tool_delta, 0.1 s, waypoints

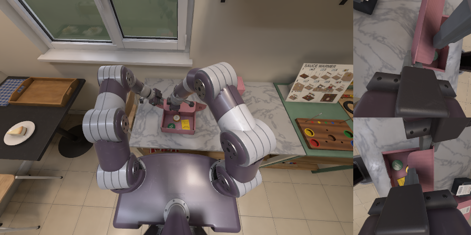R -31 658 455, -24 94 24, 4 -24 97, 0. L -73 685 511, 64 77 9, -3 14 -99, 7. Base. Camera 861, 0 86 50, 100 0 0

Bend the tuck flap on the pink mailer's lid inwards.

R502494491500500501500 L501500500500500498493 B500500500
